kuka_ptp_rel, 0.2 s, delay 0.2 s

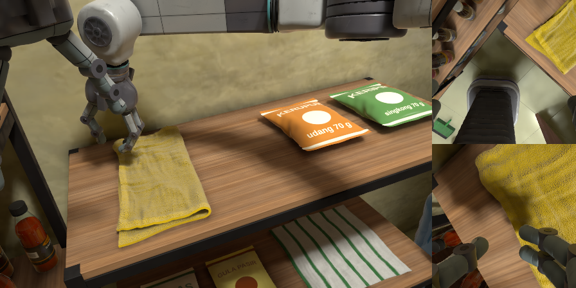R joints 83 32 -73 49 -109 73 -7, 769 -285 928, 29 1 -96, -88 -38 -28, 30, tips 0 -24 145, 12 23 147, -12 23 147. L joints 86 1 -63 84 76 -116 167, 558 -73 1103, 0 0 -100, 0 -100 0, 126, tips 0 75 145, 12 -74 147, -12 -74 147. Torso joints 264. Camera 270 80 1244, 48 -71 -51, -85 -52 -9

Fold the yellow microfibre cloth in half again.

R: PTP_REL {A1 0.54, A2 -1.04, A3 -1.42, A4 2.09, A5 0.41, A6 4.45, A7 -2.49}
R: GRIP(30.3)
